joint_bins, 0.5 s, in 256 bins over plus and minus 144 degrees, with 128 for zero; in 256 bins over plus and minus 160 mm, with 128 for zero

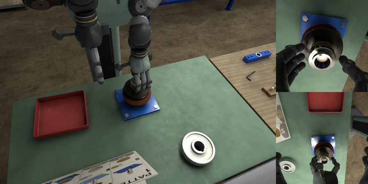R joints 144 26 -114 122 -66 42 4, 405 -104 311, -1 -1 -100, -100 0 1, 126, tips 0 -93 133, 23 92 135, 0 92 135, -23 92 135. L joints 135 10 -130 124 -42 22 -159, 404 56 157, -1 1 -100, -100 -6 1, 73, tips 0 46 145, 23 -44 147, 0 -45 146, -23 -44 147. Torso joints 680. Base. Camera 855 -131 716, -56 24 -80, 35 94 4

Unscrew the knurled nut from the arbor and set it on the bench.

128 128 128 128 128 128 128 255 128 128 128 128 128 128 128 128 128 128 128 128 127 129 128 128 127 128 139 84 128 116 128 128 141 128 128 141 128 128 141 128 128 128 128 128
